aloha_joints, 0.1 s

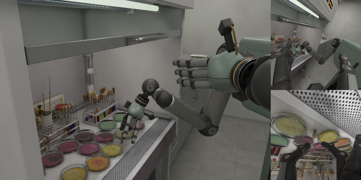R joints 6 4 7 125 22 -99 -112, 544 -330 888, 53 -6 -84, 10 100 0, 30, tips 0 -25 145, 23 102 129, 0 23 146, -23 102 129. L joints 120 68 -117 114 13 60 -153, 442 101 1263, -23 -97 -7, -95 21 25, 126, tips 0 76 145, 23 -74 147, 0 -74 147, -23 -74 147. Torso joints 701. Camera 763 520 1357, -30 -91 -30, -95 31 0
[2.090, 1.191, -2.048, 1.985, 0.228, 1.047, -2.666, 1.00, 0.000, 0.076, 0.145, 0.023, -0.074, 0.147, 0.000, -0.074, 0.147, -0.023, -0.074, 0.147, 0.101, 0.070, 0.121, 2.183, 0.390, -1.732, -1.952, 0.24, 0.000, -0.025, 0.145, 0.023, 0.102, 0.129, 0.000, 0.023, 0.146, -0.023, 0.102, 0.129, 0.701]

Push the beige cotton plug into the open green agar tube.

[2.090, 1.191, -2.048, 1.985, 0.228, 1.047, -2.666, 1.00, 0.000, 0.076, 0.145, 0.023, -0.074, 0.147, 0.000, -0.074, 0.147, -0.023, -0.074, 0.147, 0.080, 0.031, 0.140, 2.146, 0.390, -1.666, -1.987, 0.24, 0.000, -0.025, 0.145, 0.023, 0.102, 0.129, 0.000, 0.022, 0.147, -0.023, 0.102, 0.129, 0.701]
